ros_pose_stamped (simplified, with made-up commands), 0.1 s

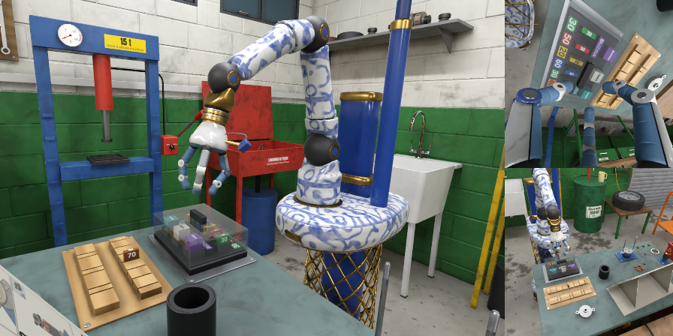R 503 -27 148, 27 -1 -96, 95 -16 27, 50, tips 0 -36 146, 27 16 146, -27 17 146. Base. Camera 864 528 335, -67 -71 -21, -73 68 3
pose: {position: {x: 0.5027, y: -0.0269, z: 0.1481}, orientation: {x: 0.754, y: 0.643, z: 0.100, w: 0.092}}
gripper: {position: 0.0502}
thumb: {thumb_x: 0.0000, thumb_y: -0.0356, thumb_z: 0.1462}
index: {index_x: 0.0275, index_y: 0.0160, index_z: 0.1461}
middle: {middle_x: -0.0273, middle_y: 0.0166, middle_z: 0.1465}
base: {forward: 0.0000, left: 0.0000, turn_left: 0.000}

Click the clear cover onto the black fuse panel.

pose: {position: {x: 0.4944, y: -0.0271, z: 0.1635}, orientation: {x: 0.745, y: 0.635, z: 0.152, w: 0.141}}
gripper: {position: 0.0510}
thumb: {thumb_x: 0.0000, thumb_y: -0.0336, thumb_z: 0.1463}
index: {index_x: 0.0288, index_y: 0.0164, index_z: 0.1459}
middle: {middle_x: -0.0290, middle_y: 0.0174, middle_z: 0.1459}
